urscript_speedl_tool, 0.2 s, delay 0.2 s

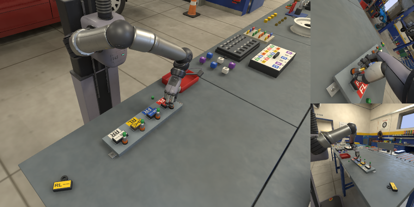R 102 622 689, 0 100 0, -49 0 -87, 24, tips 13 21 104, 20 58 105, 5 58 106, -8 34 56. Base. Camera 1524, 3 68 74, 100 -4 0

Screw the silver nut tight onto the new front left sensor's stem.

speedl(in_tool([-0.001, 0.002, -0.001, -0.02, -0.04, -1.93]), a=5)
rq_move(178)
set_thumb([0.000, 0.000, 0.000])
set_index([0.000, 0.000, 0.000])
set_middle([0.000, 0.000, 0.000])
set_ring([0.000, 0.000, 0.000])
set_base([0.000, 0.000, 0.00])
